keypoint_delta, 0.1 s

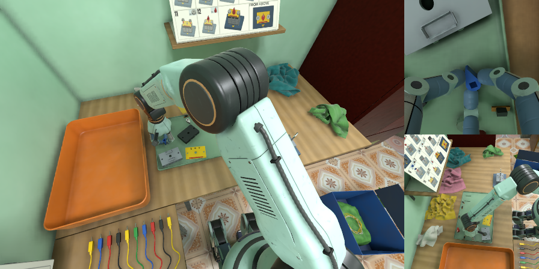R -170 613 389, 0 100 -1, -87 1 50, 16, tips 0 -16 147, 14 8 148, -14 7 147. Base. Camera 633, 0 83 56, 100 0 0

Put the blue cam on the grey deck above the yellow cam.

R500488500488499508514499492t500501500i496498498m502500499 B500500500
